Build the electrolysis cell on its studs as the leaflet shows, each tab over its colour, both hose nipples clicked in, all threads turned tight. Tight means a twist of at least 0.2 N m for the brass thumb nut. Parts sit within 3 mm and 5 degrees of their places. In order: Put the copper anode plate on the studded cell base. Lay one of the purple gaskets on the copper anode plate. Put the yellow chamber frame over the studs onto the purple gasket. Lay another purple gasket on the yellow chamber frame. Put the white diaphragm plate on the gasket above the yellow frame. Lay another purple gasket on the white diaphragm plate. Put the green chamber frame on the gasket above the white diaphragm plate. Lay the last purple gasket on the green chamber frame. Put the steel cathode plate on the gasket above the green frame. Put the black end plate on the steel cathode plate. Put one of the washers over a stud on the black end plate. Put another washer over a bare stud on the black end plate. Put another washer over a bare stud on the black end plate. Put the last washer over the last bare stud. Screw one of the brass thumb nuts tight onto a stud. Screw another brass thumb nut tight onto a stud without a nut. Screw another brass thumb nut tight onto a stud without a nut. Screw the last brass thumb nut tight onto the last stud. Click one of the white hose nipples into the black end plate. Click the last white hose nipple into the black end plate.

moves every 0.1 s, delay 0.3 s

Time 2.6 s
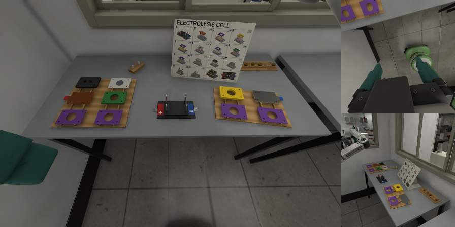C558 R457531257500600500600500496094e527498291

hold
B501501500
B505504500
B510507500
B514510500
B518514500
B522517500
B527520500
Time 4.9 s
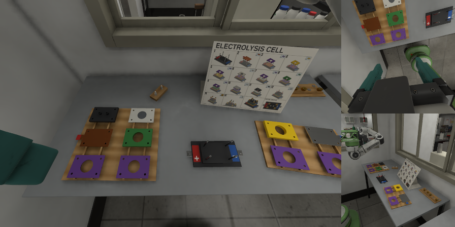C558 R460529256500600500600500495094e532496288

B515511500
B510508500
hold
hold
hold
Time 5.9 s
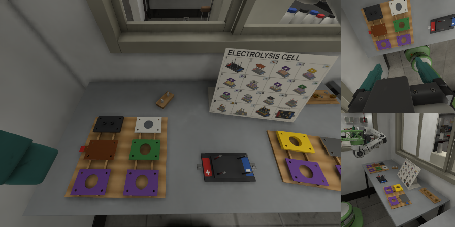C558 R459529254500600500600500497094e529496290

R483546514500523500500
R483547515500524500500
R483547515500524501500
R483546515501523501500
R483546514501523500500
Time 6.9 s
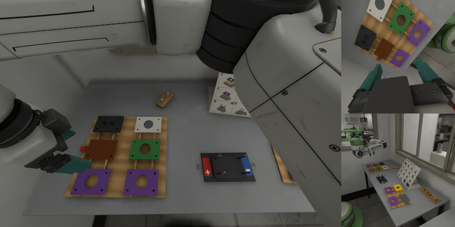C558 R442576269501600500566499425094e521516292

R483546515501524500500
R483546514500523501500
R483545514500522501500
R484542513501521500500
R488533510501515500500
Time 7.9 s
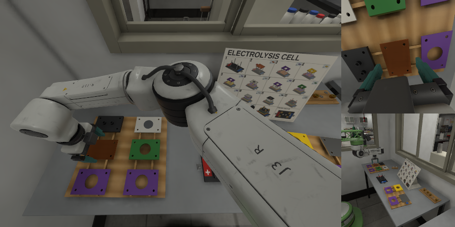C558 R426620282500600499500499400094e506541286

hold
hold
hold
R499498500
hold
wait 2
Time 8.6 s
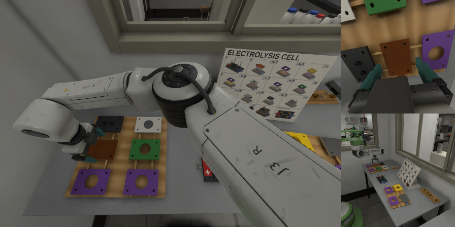C558 R426620282500600500500500400094e506542286

R500510500
R500520500500501500500
R500520500
R500514500
R500507500
hold
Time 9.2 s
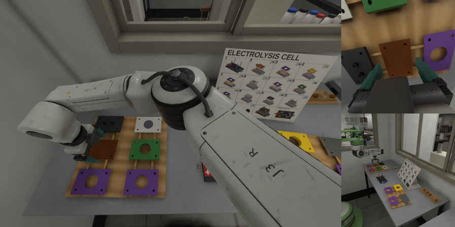C558 R426624282500600500500500400094e505544285

R500500500
hold
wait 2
R500492499500487501500
R499485499499475502500
R495485501498471502500
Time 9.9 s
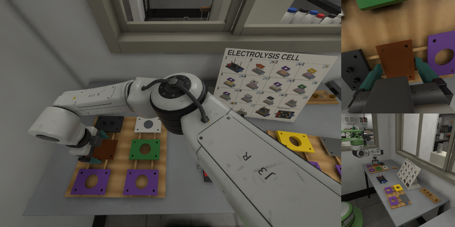C558 R426628282500600500500500400094e505547284

R490491503497472501500
R486497504497471501500
R484500505497469502500
R483501506497468502500
R483502506497468501500
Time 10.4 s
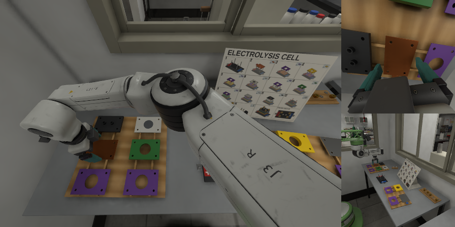C558 R423623283498600497538498408094e504544284

R483502506497468500500
R483502505497469500500
R486501504498474500500
R489501504499479500500
R490500504499482500500
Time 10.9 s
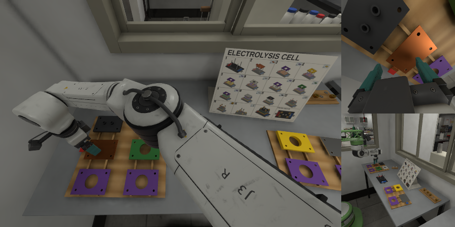C558 R414624286501599490583494445094e493547276

R495504501498484499500
R499507499498488499500e476510465
R498503501500492500500e486512474
hold
hold
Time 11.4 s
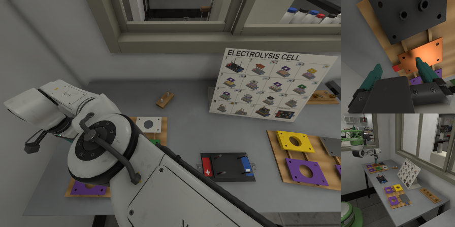C558 R409625288506599486598492482094e477549260

R500500500
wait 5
R500500500
hold
hold
R504500499500504500500e514491524
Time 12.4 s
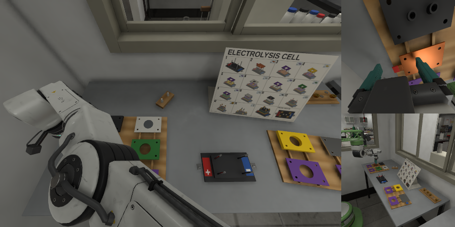C558 R408625288507599487599492489094e474551253

R505496499501508500500
R505490500501509502500
R506490497501513501500
R509492497502523501500
R511494496503530501500
R513496496503532500500
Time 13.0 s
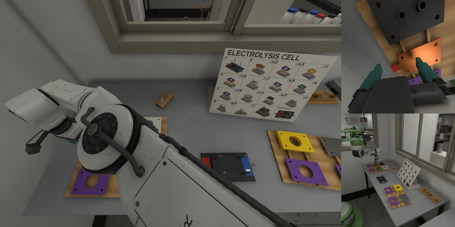C558 R410624287504599488597493478094e481546265

R514498496503532500500
R514501495503532500500e522496516
R514501496502533499500e517496512
R514501495502533498500e514494509
R514500496503532498500e510492507
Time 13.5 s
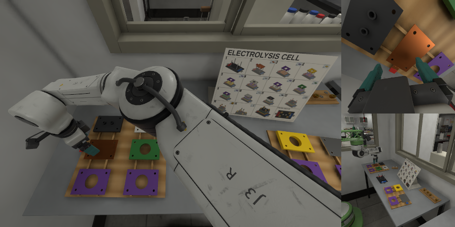C558 R416622285498600493571497429094e495540279

R515501495503532498500e508491506
R512503496502529498500e506494504
R509510497501523498500
R505513499500515499500
R502513499
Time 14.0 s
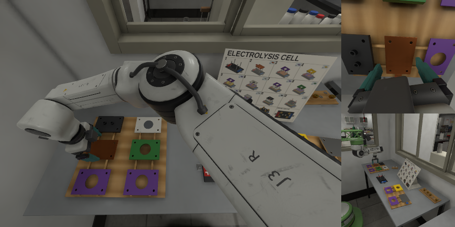C558 R424623283499600500518500402094e502537284

R501510500
R500505500
hold
hold
hold
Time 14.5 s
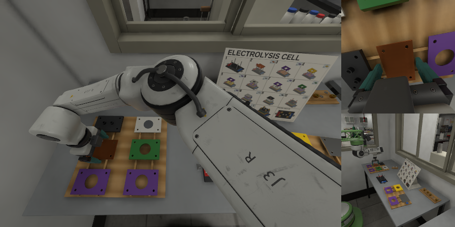C558 R426628283500600500500500400094e503539284

R500499500501500500460
R500499500501500500460
R500499500500500500460
R500500500500500500460
R500500500500500500490
R500500500500500500490
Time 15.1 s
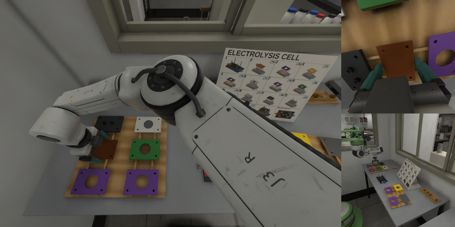C558 R426628283500600501500501400086e503539284

R500495500500500500490
R500486500
R505477499
R514472498
R526476497
R537483495
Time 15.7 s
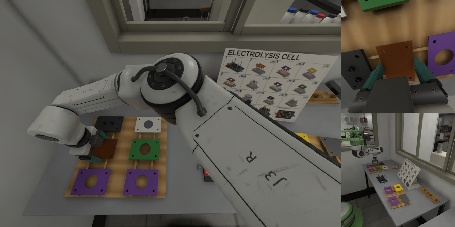C558 R426626283500600500500500400084e503537284

R546490494
R550491494
R552490493
R552490493
R553491493
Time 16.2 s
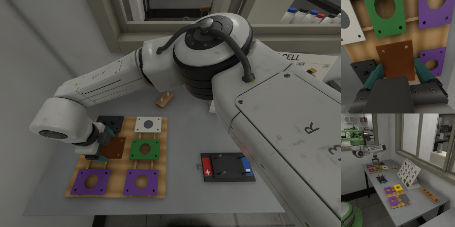C558 R441616281499600501500501400084e518527292

R553491493
R553491493499499499500
R552491493
R552490493
R553490493500500500500
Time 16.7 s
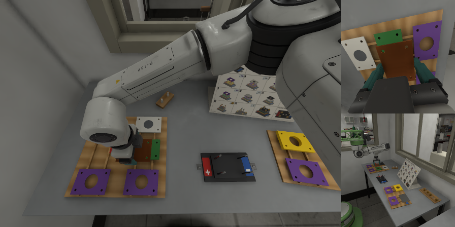C558 R470612278499600501500501400084e542519297

R553491493
R552491493
R552491493
R552493494
R552496494
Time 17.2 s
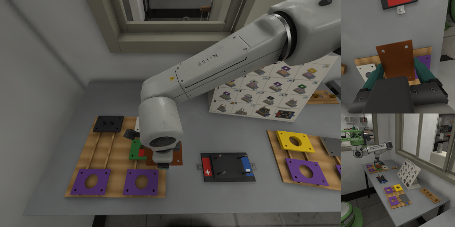C558 R498607274499600501501501400084e569511294

R553499493e546485470
R553501492e546488466
R552502493500499499500e552502461
R551503493e552505456
R550503494e544498453
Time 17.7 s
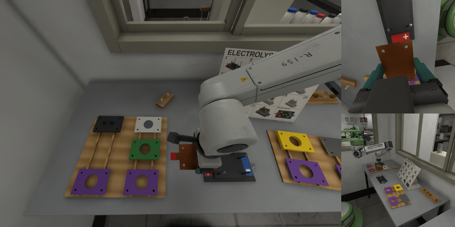C558 R526605271500600500501500400084e596503281

R544503495e539501454
R533502495e531506461
R520501496
R509499499
hold
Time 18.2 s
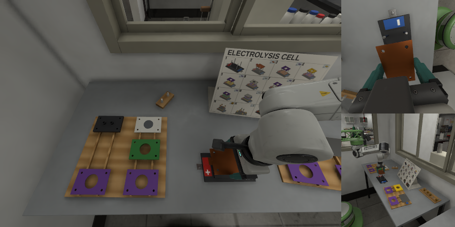C558 R553607268500600501502501400084e621503257

hold
hold
R499502500
R499505500501500501500
R499506499
R500506499
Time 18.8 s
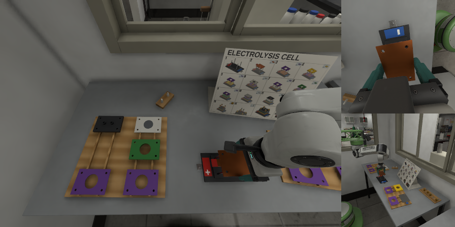C558 R559608267501600500502500400084e626504251

R500505500
R500505500
R500505500
R500505500
R500504500
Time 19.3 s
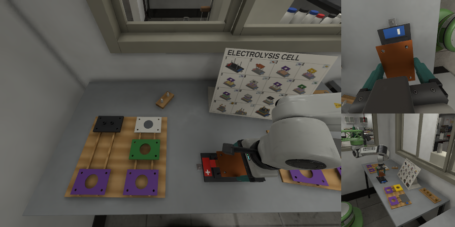C558 R558612267500600501502501400084e626508252

R500503500
hold
R500504500
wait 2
R500501500
R500498500
R500497499
hold
R499499500
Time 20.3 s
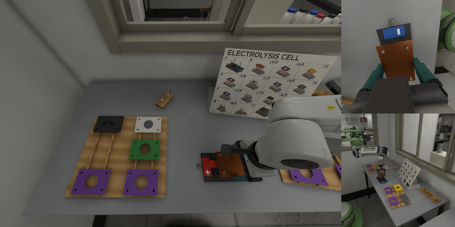C558 R558614267500600501502501400084e626510253

R499502500
R500503500
R500502500
R500500500
hold
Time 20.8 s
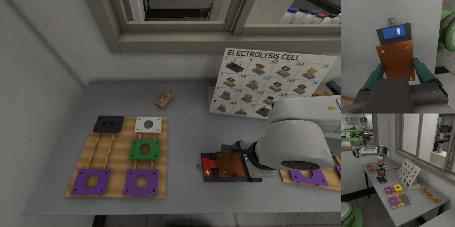C558 R558614267500600501502501400084e626510253

hold
R500510499
R500521499
R500526500
R500523500
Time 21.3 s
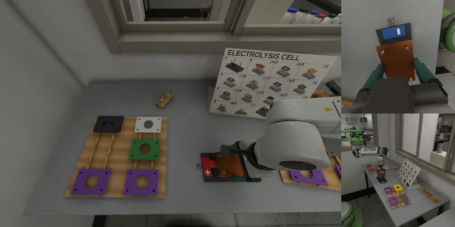C558 R558615267500600501502501400084e626511253

R500516499
R500508500
hold
hold
R500501500501500500510
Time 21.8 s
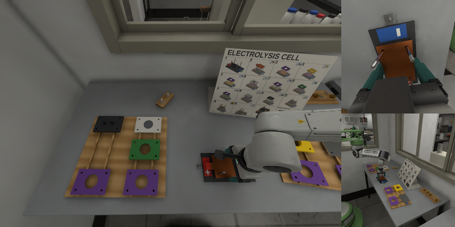C558 R558627267500600501502501400084e626521256

hold
hold
hold
hold
hold
R500497500
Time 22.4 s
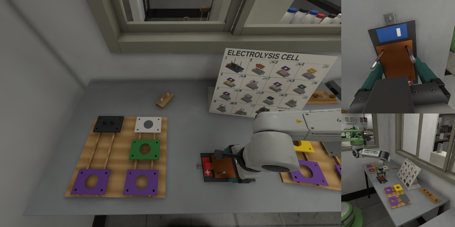C558 R558628267500600501502501400093e626522256

R500486500
R500473500
R500462500
R501456500
R507461499
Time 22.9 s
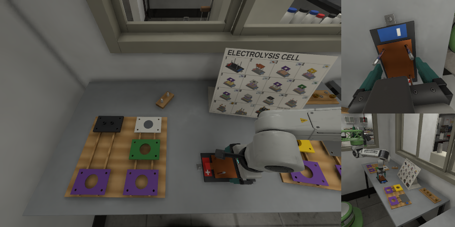C558 R558624267500600501502501400094e626520256

R515471499500501500500e511478469
R528484498500502500500e519494456
R539495497499502500500e521497450
R548501497499503500500e518497447
R553504497500503500500e518507440
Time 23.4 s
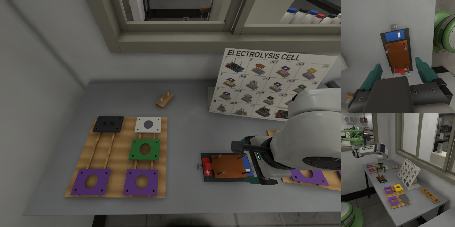C558 R563605267500600502501502400094e628503246

R555507497500503500500e514511443
R555510497500503500500
R554513497500503500500
R553515496500503500500
R552517496500504500500
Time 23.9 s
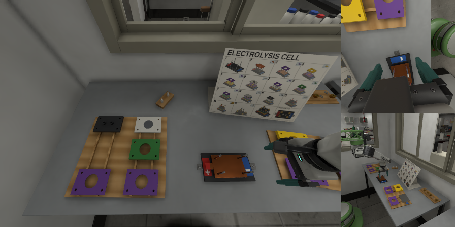C558 R590607265500600501496501400094e638504217

R552517497500504499500
R551517497500503499500
R548516497500502500500
R538512497500502500500
R526508498
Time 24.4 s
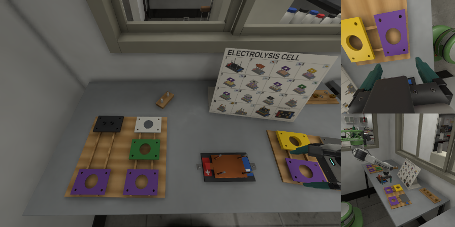C558 R619615264500600500490500401094e640509200

R514504500
hold
hold
hold
hold
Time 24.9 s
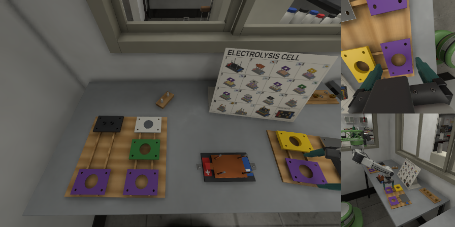C558 R634620263500600500488500401094e641515195

hold
hold
R499500500
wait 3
R499509499500501500500
R498518499
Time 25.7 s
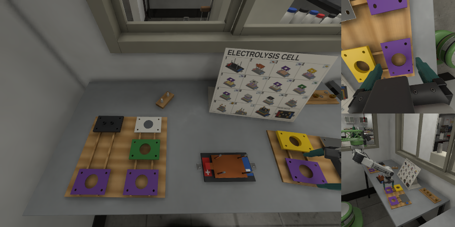C558 R634620263500600501488501401094e641515195

R499519499
R500514499
R500508500
hold
hold
